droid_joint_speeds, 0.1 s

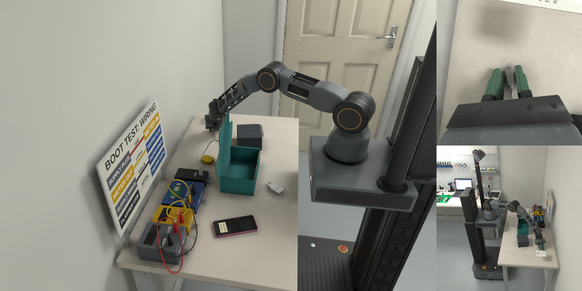R joints 24 72 63 125 -28 90, 625 -334 844, 23 -53 -82, -93 -37 -2, 24. Torso joints 583. Base. Camera 306 1020 1682, 18 -81 -56, -98 -19 -4

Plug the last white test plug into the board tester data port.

[0.00, 0.00, 0.00, 0.00, 0.00, 0.00, 1.00, 0.000, 0.000, 0.000, 0.00]
